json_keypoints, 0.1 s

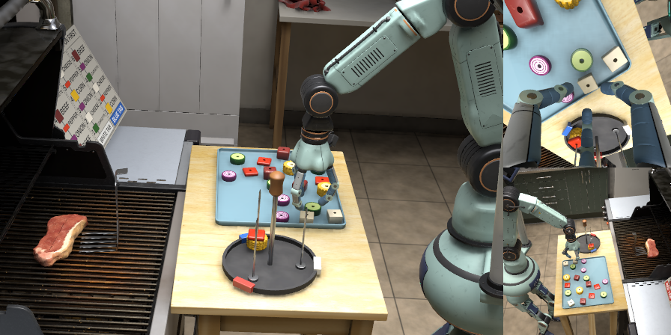R 344 132 1012, 0 0 -100, -71 70 0, 48, tips 0 -32 146, 28 16 146, -28 16 147. Base. Camera 18 1499 1832, 28 -83 -47, -94 -35 6
{"arm": {"points": [343.4, 131.5, 1132.0, 367.9, 108.0, 1012.0, 319.4, 155.6, 1012.0], "thumb": [0.0, -32.0, 146.4], "index": [27.8, 15.6, 146.3], "middle": [-27.9, 15.9, 146.7]}, "base": [0.0, 0.0, 0.000]}

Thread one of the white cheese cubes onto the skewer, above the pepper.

{"arm": {"points": [343.4, 131.5, 1108.0, 367.3, 107.4, 988.0, 320.0, 156.3, 988.0], "thumb": [0.0, -32.2, 146.4], "index": [27.2, 15.5, 146.3], "middle": [-27.9, 15.9, 146.1]}, "base": [-0.2, -0.3, 0.000]}
